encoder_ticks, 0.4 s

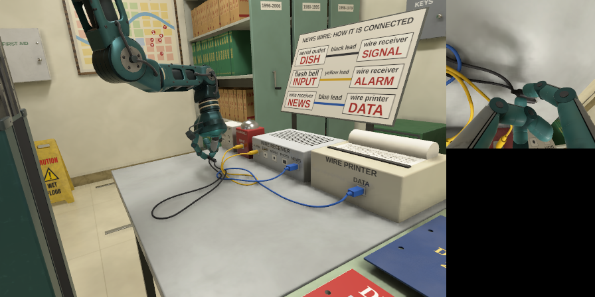R joints -24 5 81 -18 -95 -63, 375 142 38, 2 34 -94, 5 94 34, 19, tips 0 28 104, 11 6 149, -11 6 150. Torso joints 838. Base. Camera 40 -635 298, 43 86 -27, 88 -47 -8
1776,2103,2964,1843,972,1330,19,0,28,104,11,6,149,-11,6,150,838,0,0,2048

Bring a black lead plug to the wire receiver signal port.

1850,2061,3072,1888,845,1541,4,0,28,104,-3,-1,141,3,-1,141,838,0,0,2048
